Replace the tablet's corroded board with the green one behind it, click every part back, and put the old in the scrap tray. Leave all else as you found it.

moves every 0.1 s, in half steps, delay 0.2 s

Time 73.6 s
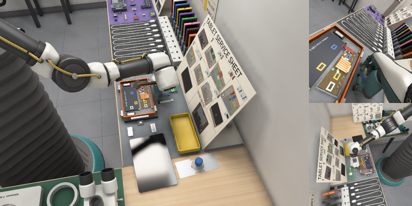C550 R500694421500600501483499599007t517531606i518563609m507545563r490542556l478542551e438615372

R441472528m500500506r500499506l501499505
R438488531m500500506
R446494527r500499505l500500503
R457498521r500500502
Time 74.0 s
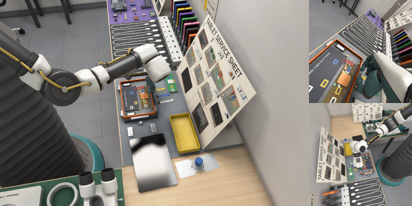C550 R491687425500600500482500598007t517531606i518563608m507544570r490541562l479539556e432619364

R471500514r500500502l500500502
R483500507
hold
Rm499500501
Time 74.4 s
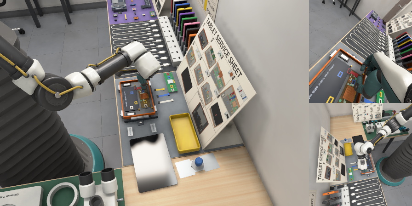C550 R483687429500600500482500598007t517531606i518563608m507544573r490540565l478539559e426623362

R499496501
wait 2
Re503506497
Re504514493
R497496500e505522488
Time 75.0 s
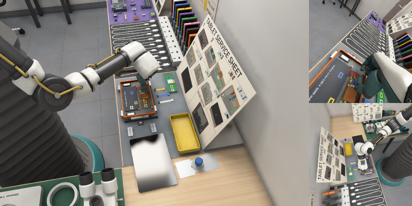C550 R483687429500600500482500598007t517531606i518563608m506544574r490540566l478540559e425623362

Re508528485
Re509530484
Re510534482
Re513534482
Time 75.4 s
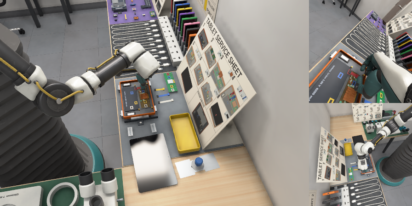C550 R483687429500600501482499598007t517531606i518563608m506544574r490540566l478540559e426627361

Re513532482
Re515530484
R499496501e512524487
Re512520489
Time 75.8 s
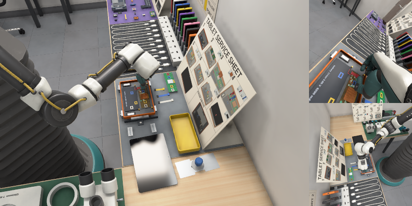C550 R483687429500600500482500598007t517531606i518563608m506544574r490540566l478540559e427634357

hold
R497498500e505506497
Re504502498
hold
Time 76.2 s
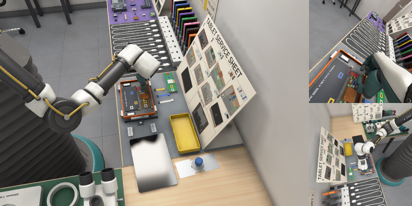C550 R483687429500600500482500598007t517531606i518563608m506544574r490540566l478540559e429639355

hold
hold
hold
R499510501
R500524500499500499500
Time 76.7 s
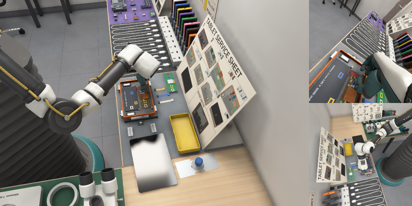C550 R483687429500600500482500598007t517531606i518563608m506544574r490540566l478540559e430639354

R500528500
R499522501
R499512501
hold
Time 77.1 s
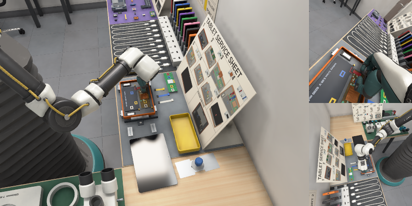C550 R483691429500600500482500598007t517531606i518563608m506544574r490540566l478540559e428640356

hold
Rt500505500i500495500
hold
hold
Rt500501500i500495500
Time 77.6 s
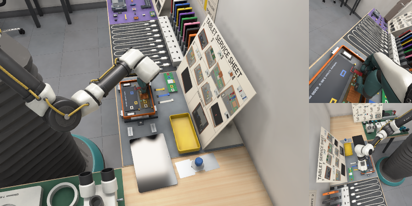C550 R483693429500600500482500598006t517532606i518562608m506544574r490540566l478540559e428641357

Rt500497500i500495500
Rt500499499i500498499
Rt501502498i501497497m500500498r500500498l501500499
R499496499m500500497r500500497l500500498
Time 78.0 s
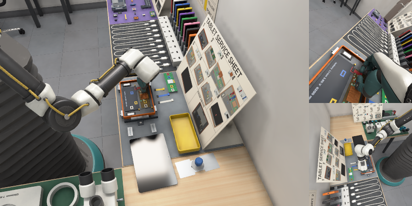C550 R483692429501600500482500598002t517534607i518557609m506544574r490540566l478540559e428641357

Rt501504499i501495498
R497492500m500500497r500500497l500500498
R497492500t500505498m500500497r500500497l501501498
R497492500t500507497i501494497m500500497l501501498
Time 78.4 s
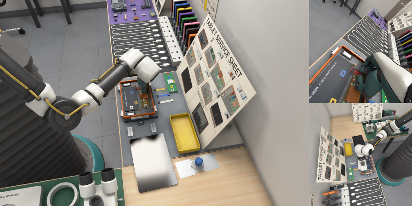C550 R483692429500600500482500598001t518534606i519557607m506544572r490540563l478540558e428641357

R497494500t500508496i501493496m500500497r500500497l501501498
R497494500i501492496m500500497l500500498
R499494499
R499492499t501509496m500500497r500501498l500500498
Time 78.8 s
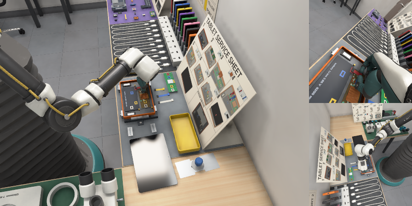C550 R483692429500600500482500598001t517534607i518557608m506544568r490540560l479541555e428640356

R497492500
R497488500
R499486501m500501498r500501498l500501498
R499480501
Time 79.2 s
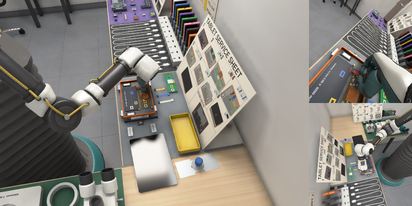C550 R483691429500600500482500598001t517534607i518557608m506544565r490541558l479541553e428640356

R499478501
R497482500t501509495r499501499
hold
hold
